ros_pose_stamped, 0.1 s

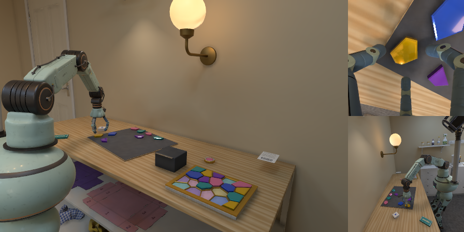R 518 373 57, 0 0 -100, -8 -100 0, 68, tips 0 -42 146, 36 21 146, -36 21 146. Base. Camera -321 -851 493, 79 57 -23, 59 -81 2
pose: {position: {x: 0.5182, y: 0.3730, z: 0.0574}, orientation: {x: 0.999, y: -0.041, z: 0.002, w: 0.000}}
gripper: {position: 0.0683}
thumb: {thumb_x: 0.0000, thumb_y: -0.0425, thumb_z: 0.1461}
index: {index_x: 0.0364, index_y: 0.0209, index_z: 0.1464}
middle: {middle_x: -0.0365, middle_y: 0.0208, middle_z: 0.1462}
base: {forward: 0.0000, left: 0.0000, turn_left: 0.000}

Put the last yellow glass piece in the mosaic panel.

pose: {position: {x: 0.5182, y: 0.3731, z: 0.0504}, orientation: {x: 0.999, y: -0.041, z: 0.003, w: -0.001}}
gripper: {position: 0.0691}
thumb: {thumb_x: 0.0000, thumb_y: -0.0427, thumb_z: 0.1461}
index: {index_x: 0.0366, index_y: 0.0210, index_z: 0.1464}
middle: {middle_x: -0.0367, middle_y: 0.0209, middle_z: 0.1462}
base: {forward: 0.0000, left: -0.0001, turn_left: 0.000}
